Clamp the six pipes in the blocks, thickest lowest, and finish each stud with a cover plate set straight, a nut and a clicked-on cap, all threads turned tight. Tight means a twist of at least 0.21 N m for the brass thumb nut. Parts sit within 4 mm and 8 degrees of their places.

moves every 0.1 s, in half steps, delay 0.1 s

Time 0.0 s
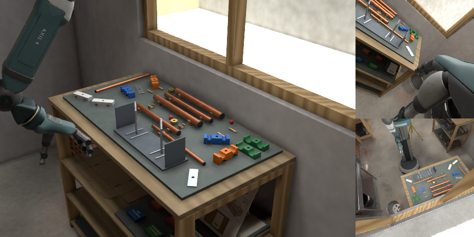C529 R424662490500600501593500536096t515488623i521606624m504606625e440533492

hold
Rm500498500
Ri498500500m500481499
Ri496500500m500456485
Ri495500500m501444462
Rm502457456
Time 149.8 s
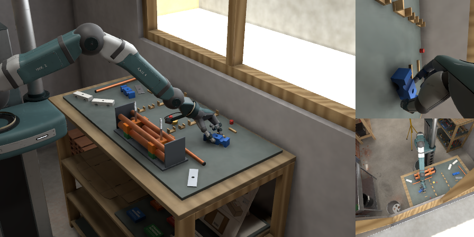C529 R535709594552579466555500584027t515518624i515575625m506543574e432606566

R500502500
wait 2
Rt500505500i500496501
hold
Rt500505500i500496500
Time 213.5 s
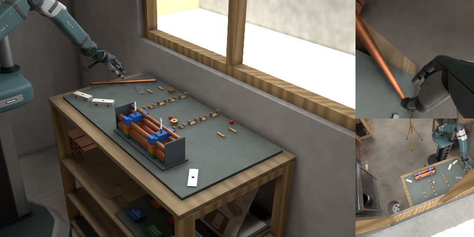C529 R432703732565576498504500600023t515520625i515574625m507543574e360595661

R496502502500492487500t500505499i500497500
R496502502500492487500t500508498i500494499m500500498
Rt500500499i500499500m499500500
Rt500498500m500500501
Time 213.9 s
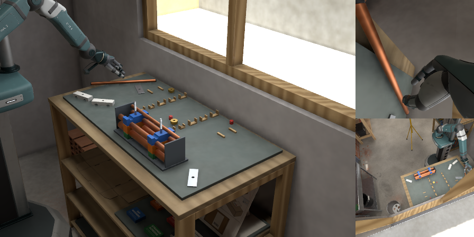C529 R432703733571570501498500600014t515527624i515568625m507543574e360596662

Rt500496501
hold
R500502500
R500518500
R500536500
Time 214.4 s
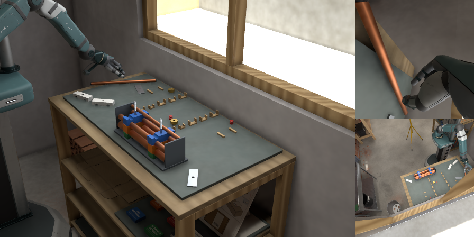C529 R432703733572570502498500600016t515525624i516569625m507543574e360596662

R500544500
R500536500
R500522500
hold
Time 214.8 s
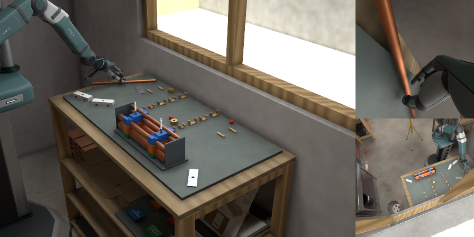C529 R432711733572570501498500600016t515525624i516569625m507543574e362601664

hold
hold
hold
Rt500506500i500496500
hold
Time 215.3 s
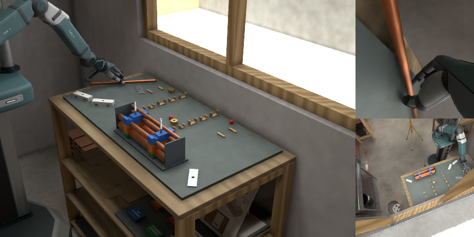C529 R432712733572570502498500600016t515525624i516569625m507543574e362602664

Ri500495500
Rt500505500i500495500
Rt500504500i500495500
Rt500504500i500495500
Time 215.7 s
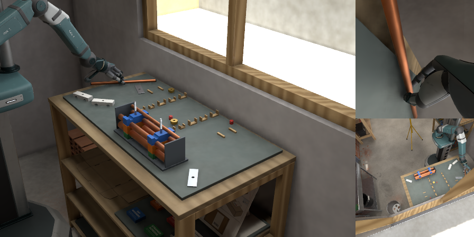C529 R432712733572570502498500600006t515531625i516563626m507543575e362602664

Rt500505500i500495500
Rt500501499i500498499
Rt501505498i501495498m500500498
Rt501509497i501491497m500500497
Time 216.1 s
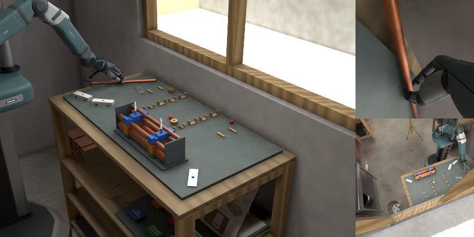C529 R432712733572570502498500600003t515533625i515560626m507543575e362602664

hold
Rm500500497
R499498498m500500497
R499486498i501492497m500500497
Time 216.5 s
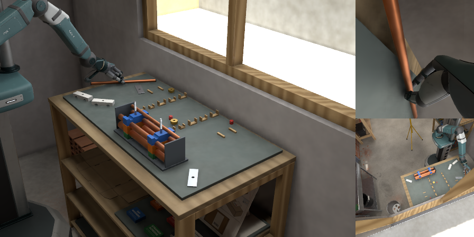C529 R432712733572570502498500600002t515534624i516559625m507544571e362602664

R500472496m500500497
R505460475502504499500
R512452451502508499500m500500497
R518452427503512501500
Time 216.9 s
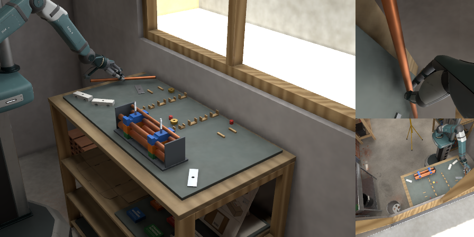C529 R433706730572569501500499600002t515534624i516559625m507544568e361598662

R521458410504516500500m500500497
R523462402504518500500
R527462400504518500500m500500497
R528460402504518500500
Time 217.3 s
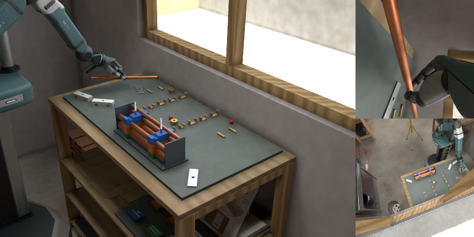C529 R437697711572569495511496599002t515534624i516559625m507544565e361588653

R525462401504518498500
R525462401504518498500m500501499
R526462398503520501500
R526460398503520501500
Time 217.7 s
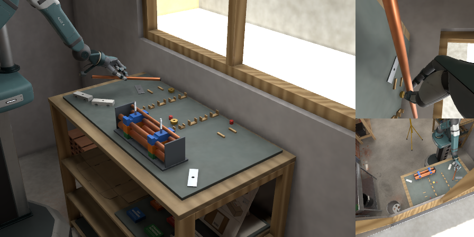C529 R441689691571569488524493597002t515534624i516559625m507544563e360579642

R527462400504520498500
R527462400504520498500
R527462400504522498500
R526460398504522498500
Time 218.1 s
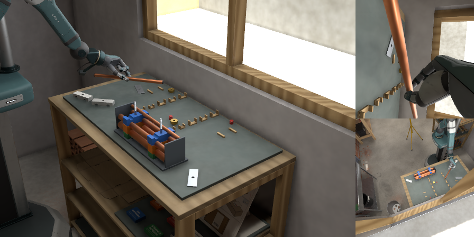C529 R446681670569569479538490592003t515534624i516559625m507545562e357573632

R524460399504522498500
R525462401504522498500
R525464401504522498500
R526466398504522498500
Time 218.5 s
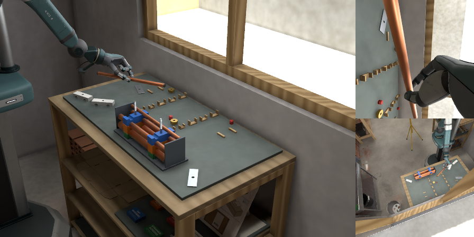C529 R451673650566569471551487585003t515534624i516559625m507545562e353568623

R527468396504522498500
R526476394504524498500
R526482394503522496500
R526490394503522496500
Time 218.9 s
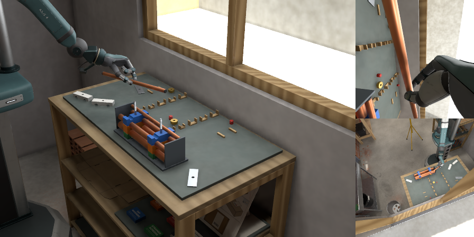C529 R456667628561570462565484575003t515534624i516559625m507545562e351565615

R526498394503522496500
R526506394503522496500
R526512394503522496500
R524518395503522496500
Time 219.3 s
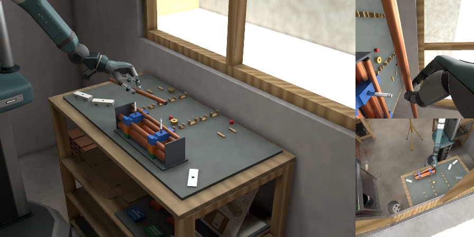C529 R461667606556569454575480563003t515534624i516559625m507545562e354566609

R522522400503520496500
R520518417503516496500
R513514439501512497500
R505506466
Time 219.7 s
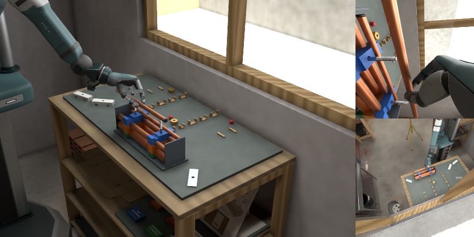C529 R466671588551569449582477552003t515534624i516559625m507545562e360570603

R500502487500502500500
hold
hold
R502518499499500503500
R502536499497498506500
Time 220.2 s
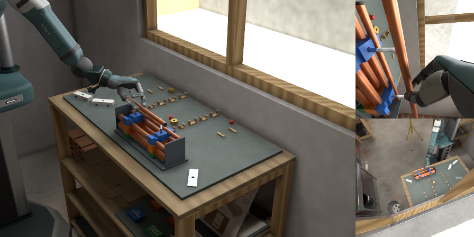C529 R466672585551569448583477551003t515534624i516559625m507545562e361571602

R504548498495498507500
R502552499497498506500
R500554500
R500552500
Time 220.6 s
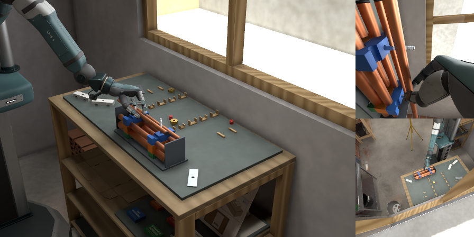C529 R466681584548570447583482552003t515534624i516559625m507545562e366576601

R500540500498500501500
R500524500
R498510501500500500500
hold
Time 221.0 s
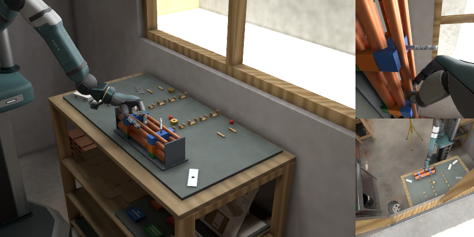C529 R466690584548570447583483553003t515534624i516559625m507545562e372581600

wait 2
Rt500507498i501494498
R500500500t500502499i500498499
Rt500499500i500501500
Rt500497500i500503500
Rt500495500i500505500
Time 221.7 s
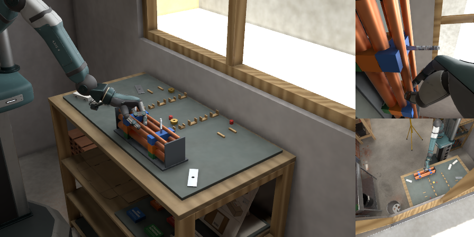C529 R466690584548570447583483553004t515533624i516560625m507545562e372581600

Rt500493500i499506500m500499505
Rt500495500m500499504
Ri500502500m499498508
R498496501m500498505
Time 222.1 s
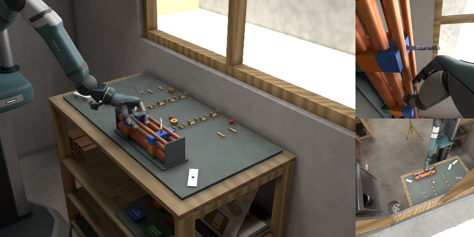C529 R466690584548570447583483553013t515527624i515566625m507544566e372581600

R494476505m499500506
R487452514500498500500
R478432527498494501500m500502503
R470422543498492501500m500501502
